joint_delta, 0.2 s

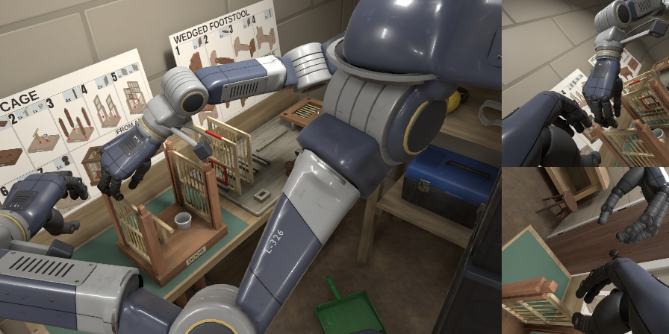R joints -17 62 -60 58 36 -52 -16, 548 235 249, 44 -3 -90, 21 98 7, 19, tips 15 30 125, 24 63 126, 7 64 126, -10 40 66, -21 39 60. L joints 67 56 -53 58 114 -90 -82, 518 356 307, 25 -51 -82, -37 73 -57, 34, tips 15 -22 124, 21 -71 126, 4 -71 126, -13 -72 122, -28 -74 109. Torso joints 755. Base. Camera -2 604 751, 44 -66 -61, -85 -52 -5

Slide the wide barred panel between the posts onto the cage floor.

R510508505521506477498501t500499500i500500500m500500500r500500500l500500500 L500500500501500500500501t500500500i500500500m500500500r500500500l500500500
